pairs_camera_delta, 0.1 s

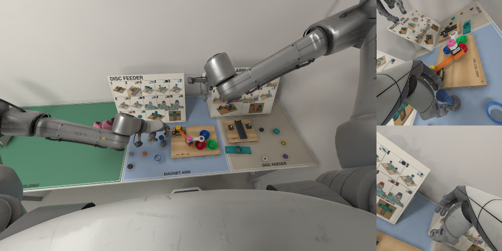R 77 -150 611, 0 54 84, 0 -84 54, 40, tips 14 23 134, 25 79 136, 7 79 135, -11 43 71. L -148 63 687, 0 54 84, -82 48 -31, 41, tips 14 -22 134, 25 -79 136, 7 -80 135, -11 -43 71. Base. Head -5 57. Camera 694, 0 -54 -84

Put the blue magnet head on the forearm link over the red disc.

R: position x=+0 y=+0 z=+0 grip=+1 thumb thumb_x=+0 thumb_y=+0 thumb_z=+0 index index_x=+0 index_y=+1 index_z=+0 middle middle_x=+0 middle_y=+0 middle_z=+0 ring ring_x=-1 ring_y=+0 ring_z=+0 | L: position x=+0 y=+1 z=+2 rotation rx=+0.4 ry=+0.0 rz=+0.0 grip=-1 thumb thumb_x=+0 thumb_y=+0 thumb_z=+0 index index_x=+0 index_y=+0 index_z=+0 ring ring_x=+0 ring_y=+0 ring_z=+0 | base forward=+0 left=+0 turn_left=+0.0
